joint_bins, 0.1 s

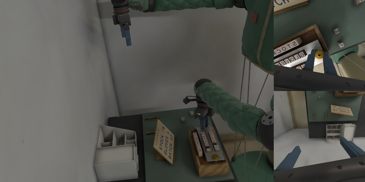R joints 85 38 -67 106 -89 110 -113, 746 -131 528, 0 0 -100, 0 100 0, 110. L joints 71 43 -108 131 58 -77 -136, 472 105 111, 0 0 -100, -76 -65 0, 22. Torso joints 786. Camera 904 1076 961, -12 -85 -51, -97 21 -13

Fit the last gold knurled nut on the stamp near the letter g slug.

128 128 128 128 128 128 128 255 122 129 135 128 127 124 162 86 128
